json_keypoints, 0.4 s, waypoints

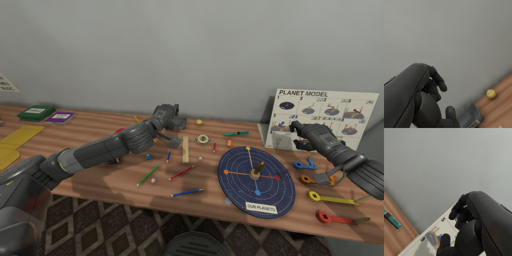R 525 -318 176, 69 10 -72, 64 38 66, 15, tips 17 26 107, 17 68 108, 6 43 74, -10 40 66, -22 40 60. L 544 153 191, 60 -8 -80, -78 18 -60, 17, tips 17 -25 106, 17 -69 107, 6 -44 75, -10 -41 66, -21 -39 60. Head 9 38. Camera 137 12 554, 70 12 -70, 15 -99 -2
{"right": {"points": [442.2, -329.7, 262.1, 513.3, -324.5, 163.9, 536.0, -310.9, 187.5], "thumb": [16.7, 25.5, 106.7], "index": [17.2, 68.4, 107.5], "middle": [6.2, 43.4, 74.4], "ring": [-9.8, 40.2, 66.1], "little": [-21.6, 39.6, 59.9]}, "left": {"points": [472.3, 163.0, 286.7, 529.8, 156.3, 180.0, 558.2, 149.9, 202.0], "thumb": [16.7, -24.7, 105.8], "index": [17.1, -68.9, 107.3], "middle": [6.3, -43.5, 74.5], "ring": [-9.8, -40.7, 66.0], "little": [-21.5, -38.8, 60.0]}, "head": [0.150, 0.658]}

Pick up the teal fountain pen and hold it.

{"right": {"points": [507.0, -290.0, 256.5, 570.3, -288.3, 153.0, 595.4, -275.5, 174.7], "index": [17.0, 67.7, 107.7], "middle": [6.2, 43.4, 74.2], "ring": [-9.9, 40.4, 66.6], "little": [-21.4, 39.6, 60.0]}, "left": {"points": [449.1, 165.6, 275.7, 521.2, 155.5, 178.5, 546.4, 147.8, 205.2], "thumb": [16.7, -24.3, 105.7], "index": [17.0, -69.7, 107.5], "middle": [6.0, -43.6, 75.0], "ring": [-9.9, -40.1, 65.5], "little": [-21.3, -38.8, 60.2]}}
